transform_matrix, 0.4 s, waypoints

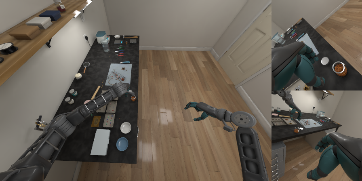R 508 -293 191, -7 31 -95, 74 65 16, 69, tips 15 6 125, 23 90 126, 6 89 125, -10 40 66. L 609 180 118, -1 1 -100, -99 -11 0, 54, tips 15 -13 124, 21 -82 126, 4 -83 125, -12 -82 122. Base. Head 13 57. Camera 228 16 771, 53 13 -84, 23 -97 0
right matrix: -0.667 0.742 -0.070 0.508 0.691 0.651 0.314 -0.293 0.279 0.162 -0.947 0.191; gripper: 0.069; thumb: 0.015 0.006 0.125; index: 0.023 0.090 0.126; middle: 0.006 0.089 0.125; ring: -0.010 0.040 0.066
left matrix: 0.108 -0.994 -0.006 0.609 -0.994 -0.108 0.012 0.180 -0.013 0.004 -1.000 0.118; gripper: 0.054; thumb: 0.015 -0.013 0.124; index: 0.021 -0.082 0.126; middle: 0.004 -0.083 0.125; ring: -0.012 -0.082 0.122
base: 0.000 0.000 0.000
head: 0.232 0.989

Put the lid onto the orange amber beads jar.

right matrix: -0.526 0.844 -0.107 0.537 0.705 0.503 0.501 -0.197 0.476 0.187 -0.859 0.159; gripper: 0.060; thumb: 0.015 0.009 0.125; index: 0.023 0.089 0.126; middle: 0.006 0.087 0.125
left matrix: 0.127 -0.992 0.004 0.676 -0.992 -0.127 0.006 0.175 -0.005 -0.004 -1.000 0.062; gripper: 0.053; thumb: 0.015 -0.012 0.124; index: 0.021 -0.081 0.126; middle: 0.004 -0.080 0.125
